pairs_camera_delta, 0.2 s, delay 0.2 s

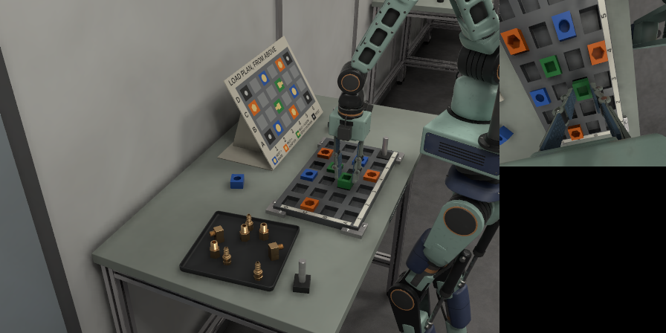R 265 17 1492, 4 84 54, 89 21 -40, 35. Base. Camera 871, -4 -85 -53

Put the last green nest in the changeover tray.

position x=+0 y=+0 z=+2 rotation rx=+0.0 ry=-0.1 rz=+0.0 grip=-11 | base forward=+0 left=+0 turn_left=+0.0
